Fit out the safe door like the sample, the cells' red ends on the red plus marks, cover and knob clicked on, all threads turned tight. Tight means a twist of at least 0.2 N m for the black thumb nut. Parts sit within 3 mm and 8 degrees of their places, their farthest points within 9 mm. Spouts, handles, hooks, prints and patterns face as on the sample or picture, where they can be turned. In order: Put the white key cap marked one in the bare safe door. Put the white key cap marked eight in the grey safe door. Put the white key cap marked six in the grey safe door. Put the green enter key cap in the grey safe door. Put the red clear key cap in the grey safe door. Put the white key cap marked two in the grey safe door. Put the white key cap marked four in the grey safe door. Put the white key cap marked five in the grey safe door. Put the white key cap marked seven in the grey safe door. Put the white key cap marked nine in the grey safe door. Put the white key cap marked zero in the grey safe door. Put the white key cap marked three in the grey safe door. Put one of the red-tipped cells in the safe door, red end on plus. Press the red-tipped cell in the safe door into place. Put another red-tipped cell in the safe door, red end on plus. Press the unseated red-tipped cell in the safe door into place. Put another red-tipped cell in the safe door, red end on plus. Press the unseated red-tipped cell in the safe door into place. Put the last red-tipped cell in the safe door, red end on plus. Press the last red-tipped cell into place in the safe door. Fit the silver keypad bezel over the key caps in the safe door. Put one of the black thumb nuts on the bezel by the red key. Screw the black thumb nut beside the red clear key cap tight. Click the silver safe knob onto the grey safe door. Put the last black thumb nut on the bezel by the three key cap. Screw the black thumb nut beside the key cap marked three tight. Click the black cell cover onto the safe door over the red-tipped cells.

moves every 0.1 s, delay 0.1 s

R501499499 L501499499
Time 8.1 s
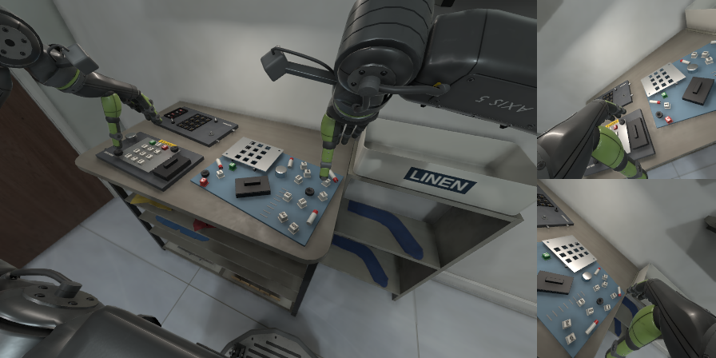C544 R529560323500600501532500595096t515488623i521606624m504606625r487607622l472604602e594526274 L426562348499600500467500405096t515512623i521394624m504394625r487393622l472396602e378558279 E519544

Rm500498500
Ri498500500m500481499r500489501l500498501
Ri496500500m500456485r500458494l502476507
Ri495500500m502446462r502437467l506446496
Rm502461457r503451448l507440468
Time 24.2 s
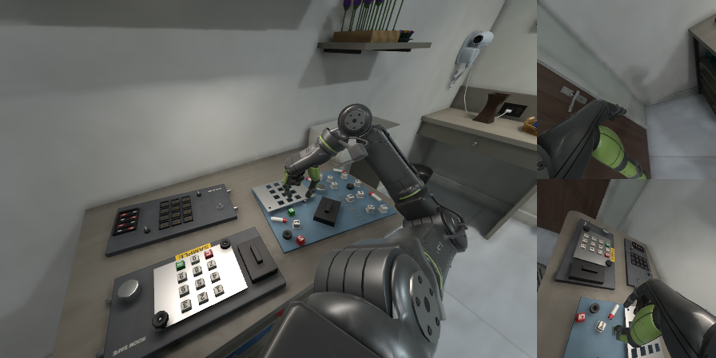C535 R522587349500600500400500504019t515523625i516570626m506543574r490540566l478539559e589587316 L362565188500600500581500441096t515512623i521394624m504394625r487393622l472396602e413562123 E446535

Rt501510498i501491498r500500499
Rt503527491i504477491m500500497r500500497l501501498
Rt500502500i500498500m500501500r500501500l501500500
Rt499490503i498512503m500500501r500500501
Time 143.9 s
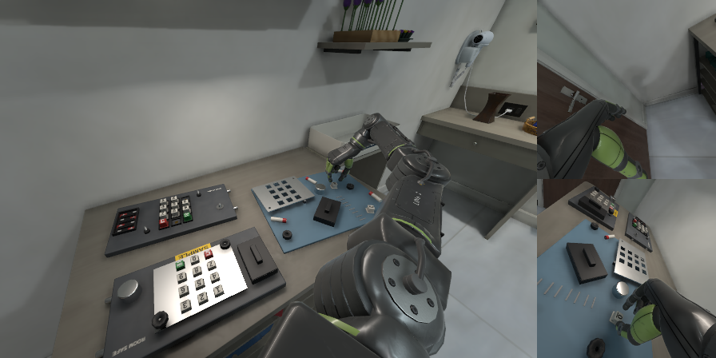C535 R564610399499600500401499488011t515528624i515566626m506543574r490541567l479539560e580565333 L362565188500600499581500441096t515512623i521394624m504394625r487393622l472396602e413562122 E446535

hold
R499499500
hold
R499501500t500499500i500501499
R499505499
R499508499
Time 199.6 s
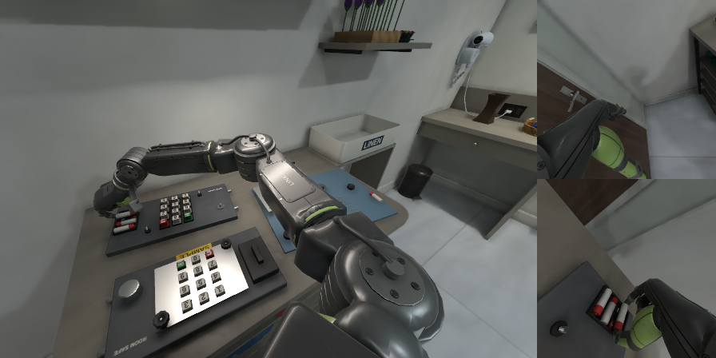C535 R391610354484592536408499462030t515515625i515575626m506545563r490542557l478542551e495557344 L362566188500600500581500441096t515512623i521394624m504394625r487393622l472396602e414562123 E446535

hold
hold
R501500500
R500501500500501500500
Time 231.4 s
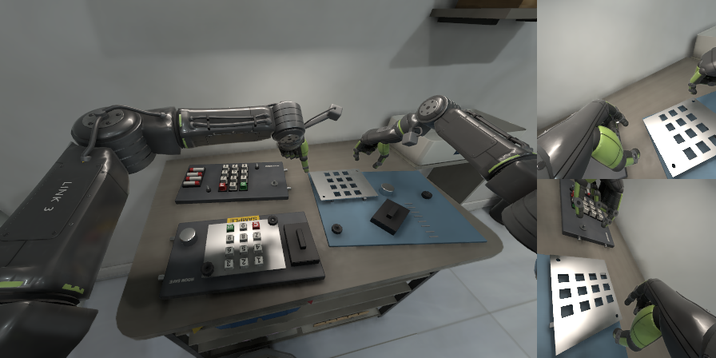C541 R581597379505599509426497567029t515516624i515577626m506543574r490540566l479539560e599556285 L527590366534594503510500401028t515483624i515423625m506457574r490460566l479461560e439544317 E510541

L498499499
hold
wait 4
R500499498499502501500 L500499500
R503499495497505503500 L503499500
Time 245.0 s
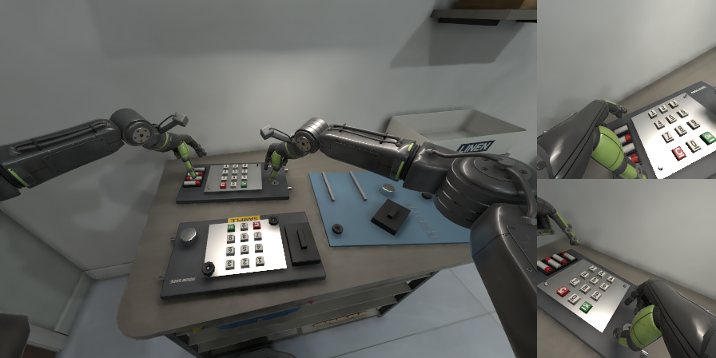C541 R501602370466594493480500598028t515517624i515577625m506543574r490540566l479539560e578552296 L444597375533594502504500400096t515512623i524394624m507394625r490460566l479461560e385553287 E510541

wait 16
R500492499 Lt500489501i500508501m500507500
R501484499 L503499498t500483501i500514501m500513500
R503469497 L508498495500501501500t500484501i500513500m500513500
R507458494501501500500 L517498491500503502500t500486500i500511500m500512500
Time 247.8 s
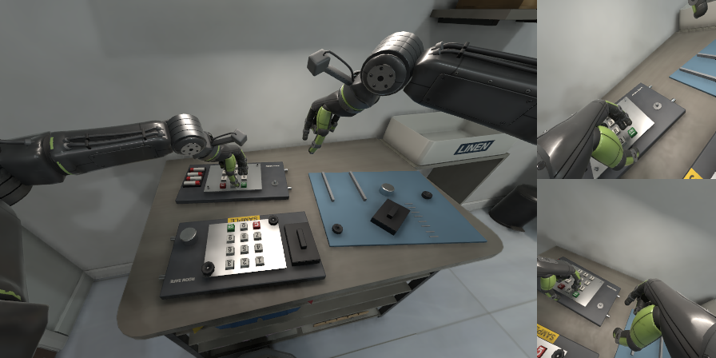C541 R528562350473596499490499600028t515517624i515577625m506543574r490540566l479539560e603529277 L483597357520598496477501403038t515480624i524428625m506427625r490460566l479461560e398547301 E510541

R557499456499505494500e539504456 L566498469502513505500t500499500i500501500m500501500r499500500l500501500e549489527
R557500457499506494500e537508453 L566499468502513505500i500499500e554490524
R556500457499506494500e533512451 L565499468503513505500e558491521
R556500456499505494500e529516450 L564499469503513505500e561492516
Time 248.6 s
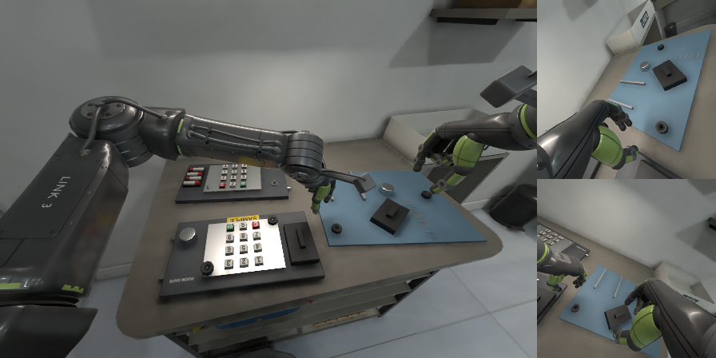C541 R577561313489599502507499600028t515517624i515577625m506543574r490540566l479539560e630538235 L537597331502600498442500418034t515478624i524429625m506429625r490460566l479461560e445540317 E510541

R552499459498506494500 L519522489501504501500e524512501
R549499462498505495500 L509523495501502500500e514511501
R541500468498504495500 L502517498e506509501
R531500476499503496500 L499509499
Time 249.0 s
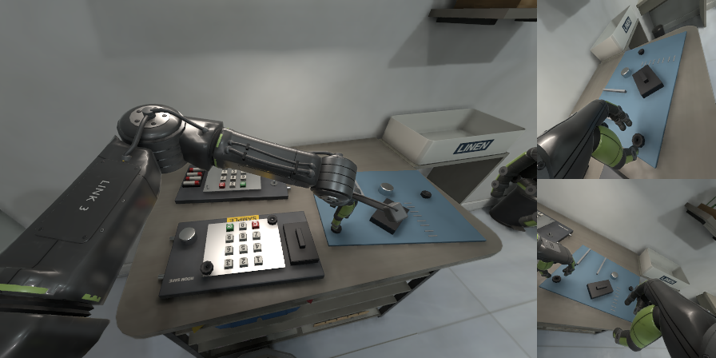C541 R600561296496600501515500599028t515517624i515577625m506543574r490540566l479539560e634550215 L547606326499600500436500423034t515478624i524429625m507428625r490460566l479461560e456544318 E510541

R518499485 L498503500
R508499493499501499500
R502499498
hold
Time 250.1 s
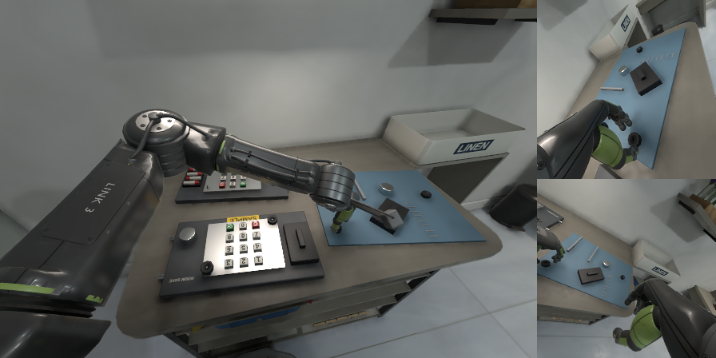C541 R610561289500600500518500598028t515517624i515577625m506543574r490540566l479539560e633555209 L547609326500600501436500423034t515478624i524429625m507428625r490460566l479461560e456545318 E510541

L498499499
hold
hold
L499503499
L499507499
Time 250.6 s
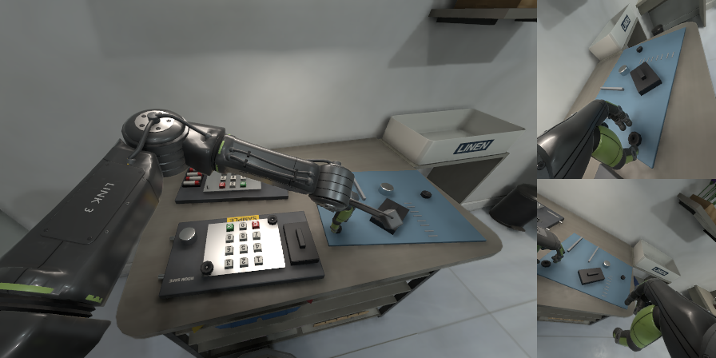C541 R609561289500600500518500598028t515517624i515577625m506543574r490540566l479539560e633555209 L547609326500600501436500423034t515478624i524429625m507428625r490460566l479461560e456545318 E510541

L499510499
L499510499
L499506499
hold
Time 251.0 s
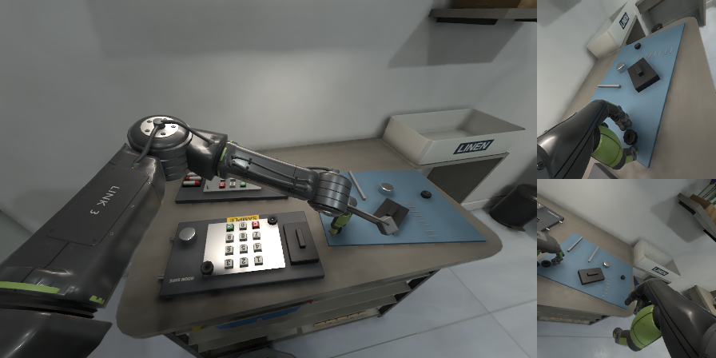C541 R609561289500600500518500598028t515517624i515577625m506543574r490540566l479539560e633555209 L547613326500600500436500423034t515478624i524429625m507428625r490460566l479461560e456548318 E510541

R499498499
hold
Lt500495500i500504500m500505500
hold
Li500504500m500505500
Lt500496500i500504500m500505500
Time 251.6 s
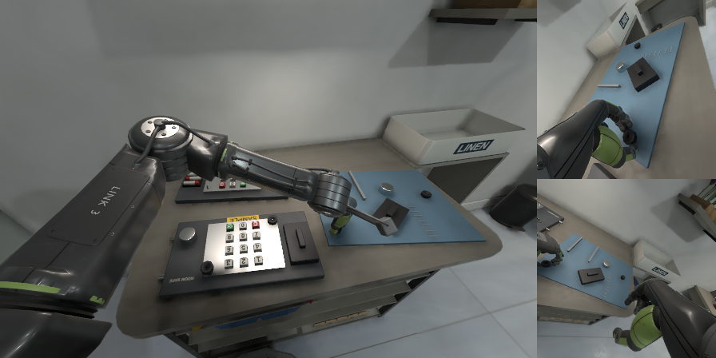C541 R609561289500600500518500598028t515517624i515577625m506543574r490540566l479539560e633555209 L547613326500600501436500423027t515474624i524432625m506432625r490460566l479461560e457548318 E510541

Lt500496500i500504500m500505500
Lt500501500i500504500m499500500
Li500502500m500499500
Lt500492498m500504498r500500499l500499499
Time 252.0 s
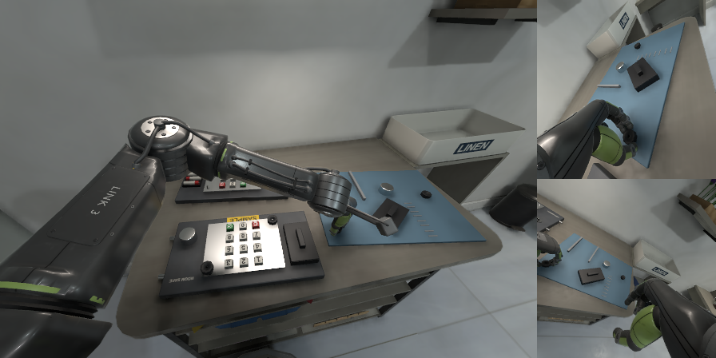C541 R609561289500600500518500598028t515517624i515577625m506543574r490540566l479539560e633555209 L547613326500600501436500423022t515473625i524435625m506435626r490460566l479461560e457548318 E510541

Lt501486497i499503499m500507498r501500497l501500498
Lt501491498i499502499m500504499l501500497
Lt501491498i499504499m500505499r500500497l501500497
L499495500t501490498i500505499m500506498r500500497
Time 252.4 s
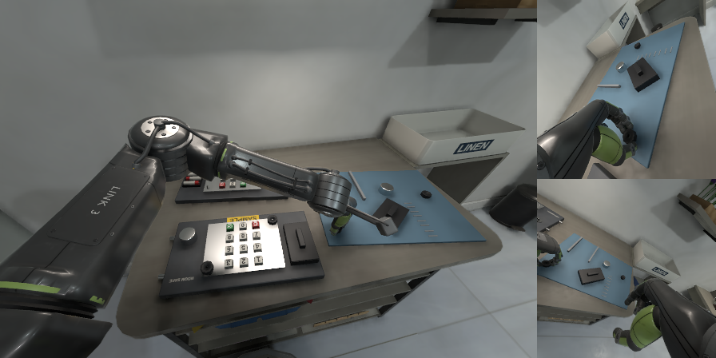C541 R609561289500600500518500598028t515517624i515577625m506543574r490540566l479539560e633555209 L547613326500600501436500423020t515471624i523435625m506436625r490460564l479461558e457548318 E510541

L498490500t500489497i500506498m500507497r500500497l500500498
L497482500500499500500r500500497l500500498
L493475501500496500500r500500497l500499498
L483471506500487500500i499504499l500499498e492480497
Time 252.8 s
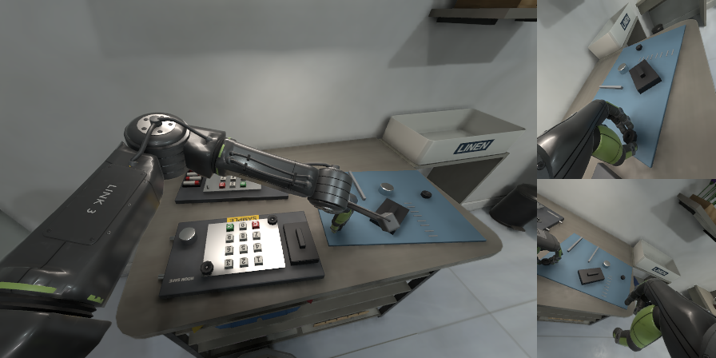C541 R609561289500600500518500598028t515517624i515577625m506543574r490540566l479539560e633555209 L547609326500600500437500423020t516471624i524436625m507436625r491460560l479461555e456546318 E510541

L471472511500478500500e486479497
L457480516500467500500m499506498r499499498l500499498e484482497
L446488520500459500500t501487497i499505499e482487497
L439495523499453501500t501485495i499506498m500507497r500499499l500499499e482492498
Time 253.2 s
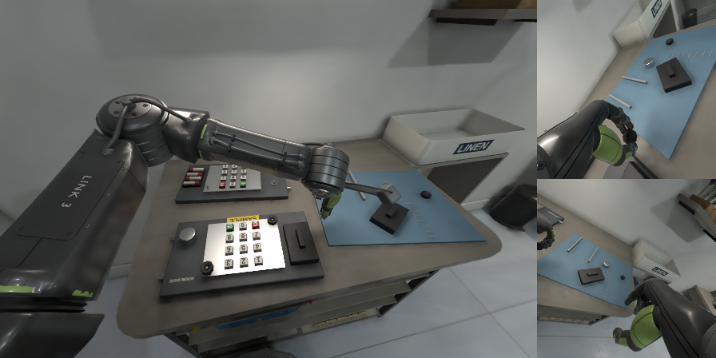C541 R609561289500600500518500598028t515517624i515577625m506543574r490540566l479539560e633555209 L535599330500600501464501407020t516471624i524436625m506436625r490460558l479460552e450538317 E510541

L436498524499451501500t501484495i499508498m500508497r500498499l500499499e482498499
L436500524500450501500e483499499
L435500524500450501500e484501499
L435500525500449501500r500499500e487491496
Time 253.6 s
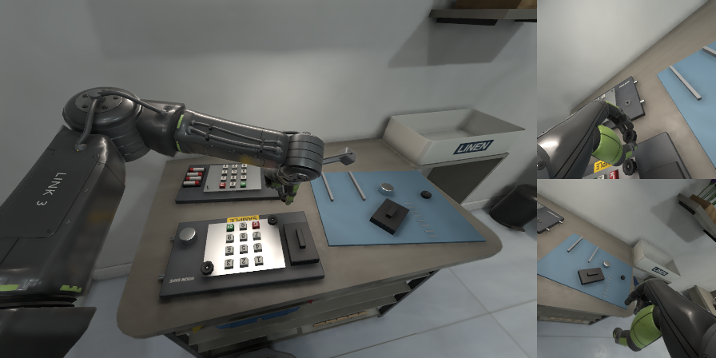C541 R609561289500600500518500598028t515517624i515577625m506543574r490540566l479539560e634555209 L509598340500600500533500405019t516470624i524436625m506436625r490458556l478458551e441537316 E510541

L434500525500449501500e488483493
L434499525500450501500e490484493
L435499524500450501500e489492495
L437499523500452501500e488503499
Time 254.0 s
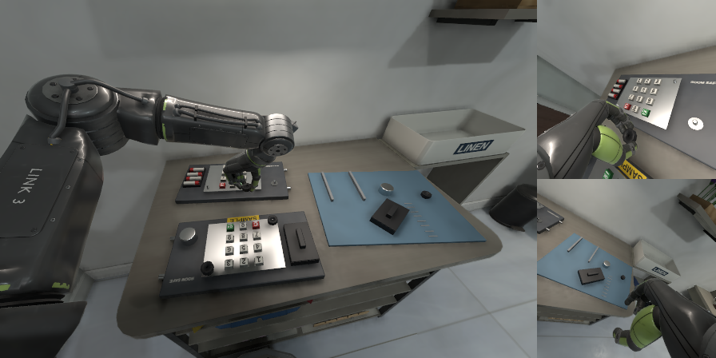C541 R609561289500600500518500598028t515517624i515577625m506543574r490540566l479539560e634555209 L482598351500600499588500453019t516470624i524436625m506436625r490457556l478458551e435532314 E510541

L441499522501455501500t500487496i498506498m500507497e488510501
L452503518500463500500t500489497i499505498m500507498e492512502
L464506513500472500500t500487496i499506498m500507497
L478510507501484501500t501485496i499507498m500508497
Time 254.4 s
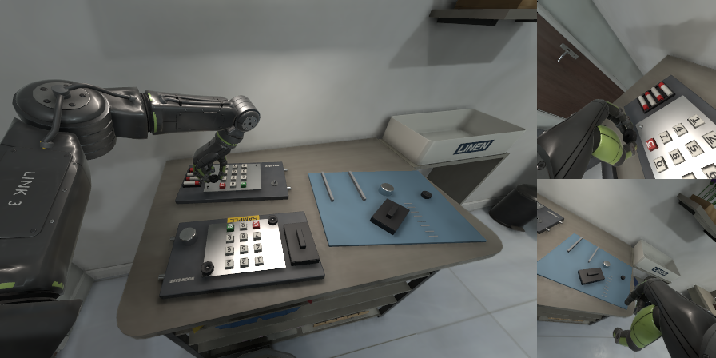C541 R610561289500600500518500598028t515517624i515577625m506543574r490540566l479539560e634555209 L458598360500600499599500516019t516471624i524436625m506436625r490457556l478458551e430534314 E510541

L489514502500493501500t500487496i499506498
L496511501500497500500t500489498i499505499m500506498
L498506500
L499502499t500489497
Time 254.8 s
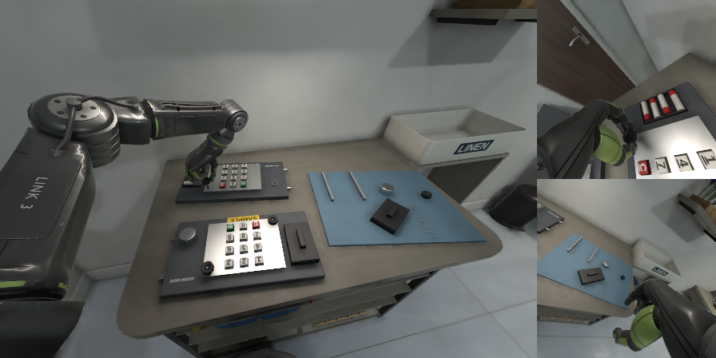C541 R610561289500600500518500598028t515517624i515577625m506543574r490540566l479539560e634555209 L452603363500600499595500533020t515471624i524436625m506436625r490457556l478458551e430539315 E510541

hold
hold
hold
L500499500
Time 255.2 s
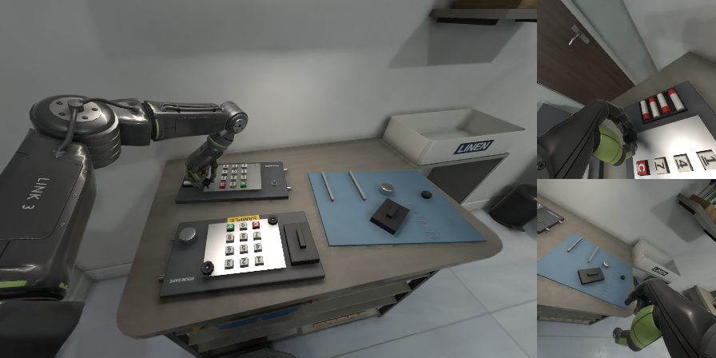C541 R610561289500600500518500598028t515517624i515577625m506543574r490540566l479539560e634555209 L452604363500600499595500533020t515471624i524436625m507436625r490457556l478458551e429539315 E510541

L501500500
L500501499
L499503499
L499507499
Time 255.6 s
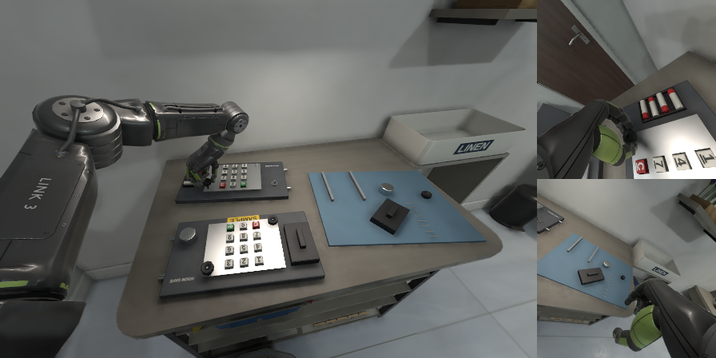C541 R610561289500600500518500598028t515517624i515577625m506543574r490540566l479539560e634555209 L453604363500600499595500532020t515471624i524436625m507436625r490457556l478458551e430539315 E510541

L499509499
L499506499
hold
L499500500t501488497
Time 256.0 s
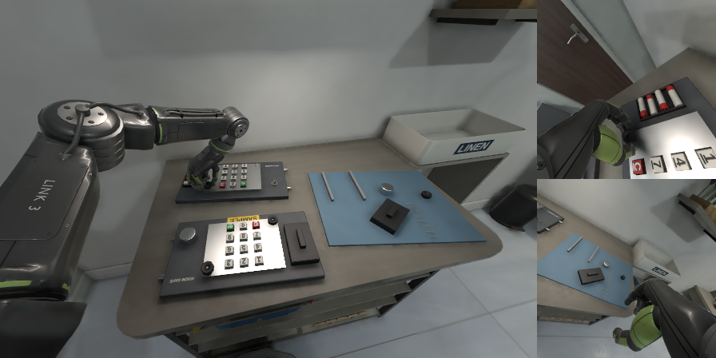C541 R610561289500600500518500598028t515517624i515577625m506543574r490540566l479539560e634555209 L452607363500600499595500532020t515471624i524436625m507436625r490457556l478458551e430541316 E510541

Li499506498m499507497
L499500500501503500500t501484496i499507498m499509497
L499499500501513500500t502476491i498511496m499513494l500500501
L499499499500526500500t503469488i498515495m500516493
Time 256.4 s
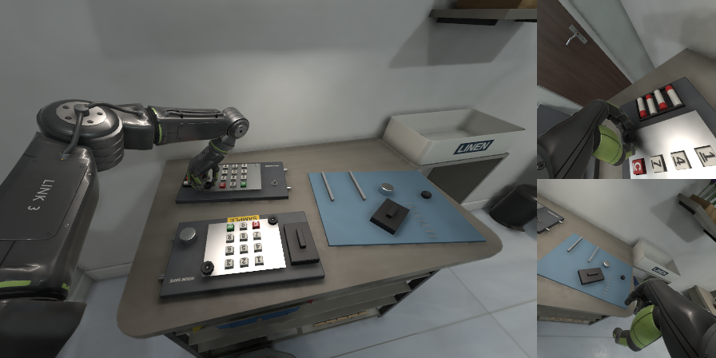C541 R610561289500600500518500598028t515517624i515577625m506543574r490540566l479539560e634555209 L453607363500600500596500529019t515470624i524436625m506436625r490457556l478458551e430541316 E510541

L498499499500541500500t503470488e478486490
L498498499500552500500t503473489i498514495m500514494l500500499
L498499500500557499500t502478493i498510497m499512496
L499499500500557499500t502477492
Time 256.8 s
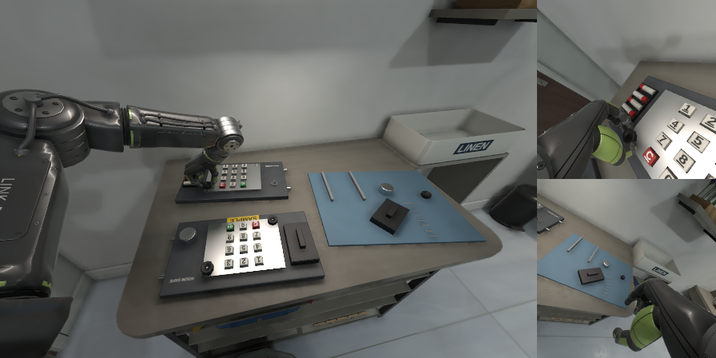C541 R610561289499600500518500598028t515517624i515577625m506543574r490540566l479539560e634555209 L452607363500600500594500465018t516470624i524437625m506437625r490457556l478458551e420536311 E510541

L499499499500557500500
L499499499500557500500t501479493i498509497m500510496
L499499500500557500500t499485496i498507498m501507497r500499499
L499499499500555499500
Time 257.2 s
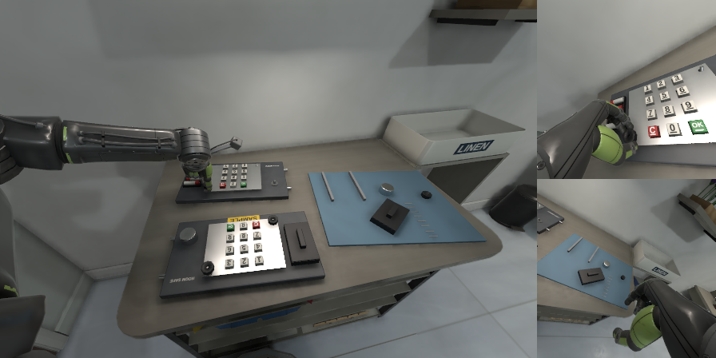C541 R610561289500600500518500598028t515517624i515577625m506543574r490540566l479539560e634555209 L452607363500600500536500407018t517470624i524437625m505437625r490457556l478458550e401537301 E510541

L499499499500548499500i499507498
L500499499500541499500t499486496e482508483
L500499500500538499500t499487496i499507498
L500499500500536499500
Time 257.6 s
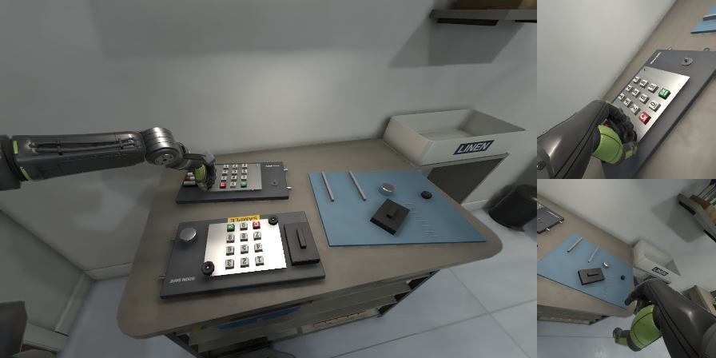C541 R610561289500600500518500598028t515517624i515577625m506543574r490540566l479539560e634556209 L453607363500600500468500405019t516470625i524436625m507436626r490456555l478458550e389542291 E510541

L500499500500535500500e495515498
L500499500501534500500t500484495i499508497m499509496e497520501
L500499500500536500500t500482494e502525507
L499499499500540500500t500480493i499509497m500510496
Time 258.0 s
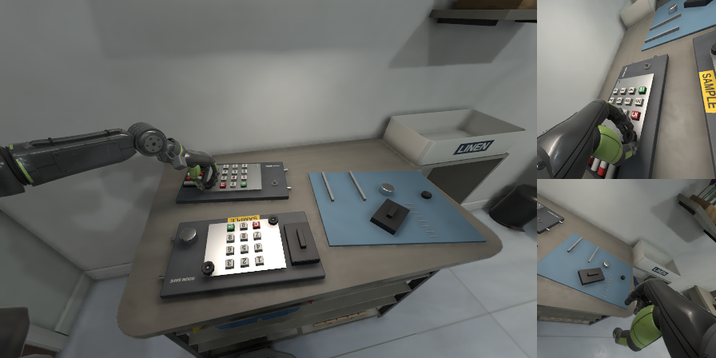C541 R610561289500600500518500598028t515517624i515577625m506543574r490540566l479539560e634555209 L453607363500600500426500433019t516471624i524437625m506437625r490456555l478458550e387548290 E510541

L499499499500543500500t500479493i498509497m500510496
L500499500500548500500t501474490i498513496m500514494
L500499500500553500500t500477492i498511497m500512495
L500499500501557499500t500480493i498510497m500511495
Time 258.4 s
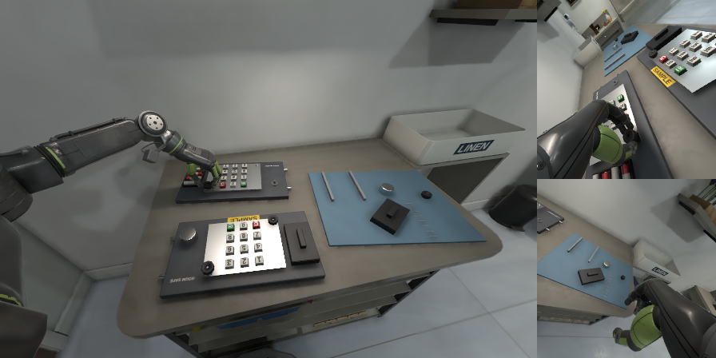C541 R610561289500600500518500598028t515517624i515577625m506543574r490540566l479539560e634555209 L452607363500600499400500494018t516470624i524437625m506437625r490456555l478458550e393555297 E510541

L500499500501558500500t500478492i498511496m499512495
L500499500500559501500t500477492e561498533
L500499500500558501500t500478492
L500498499500549501500
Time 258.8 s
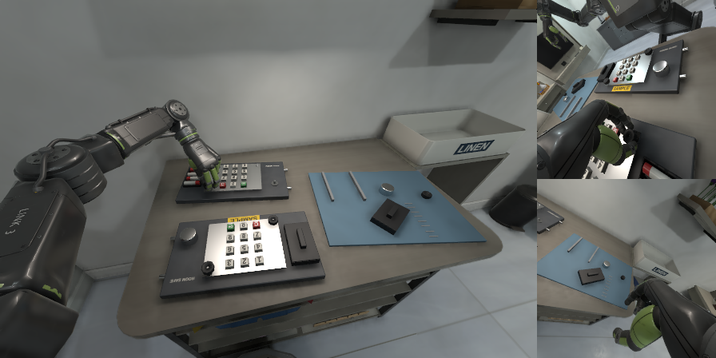C541 R610561289500600500518500598028t515517624i515577625m506543574r490540566l479539560e634556209 L453608363501600500430501571018t516470624i524437625m506437625r490456555l478458550e414558312 E510541

Re500500501 L500498499500536501500e539489511
L499498500501525501500e527484506
L499498500501513501500t500476491
Lt500476491
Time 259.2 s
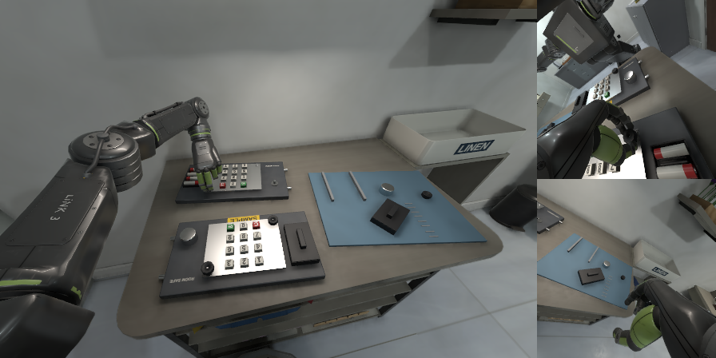C541 R610561289500600500518500598028t515517624i515577625m506543574r490540566l479539560e634555209 L453608363502600499471502596018t516470624i524437625m506438625r490456555l478458550e431554317 E510541

L499498500
hold
Lt500484495i498508498m500508497
L499498499501497501500t500496499i499502499m500502499
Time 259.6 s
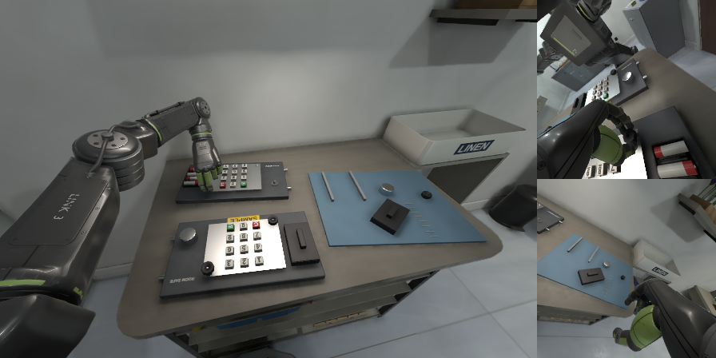C541 R610561289500600500518500598028t515517624i515577625m506543574r490540566l479539560e634555209 L453608363501600499472502596018t516470624i525437625m506437625r490456555l478458550e432554318 E510541

L498499499500491501500t500502500i500499500m500499500
L498499500500484500500t500504500i500497500m500497500e488497496
L498499500500475500500t500504500i500496500m500496500
L499499499501462500500
